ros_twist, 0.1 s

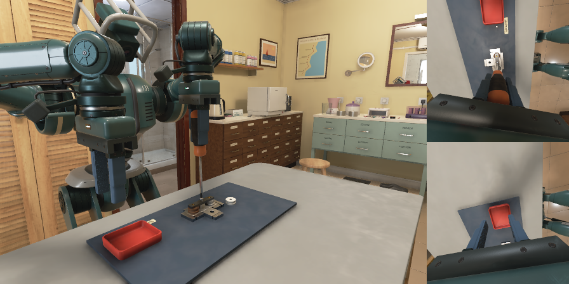R 516 -264 123, 0 0 -100, -100 -1 0, 45. L 508 -55 181, 2 -1 -100, -95 31 -2, 29. Base. Camera 905 -434 279, -67 72 -19, 73 68 0

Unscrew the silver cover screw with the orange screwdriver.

right_twist: {linear: {x: 0.000, y: 0.000, z: 0.000}, angular: {x: 0.00, y: 0.00, z: 0.00}}
right_gripper: {position: 0.045}
left_twist: {linear: {x: 0.009, y: -0.008, z: 0.000}, angular: {x: -0.01, y: 0.04, z: 2.10}}
left_gripper: {position: 0.000}
cmd_vel: {linear: {x: 0.000, y: 0.000}, angular: {z: 0.00}}
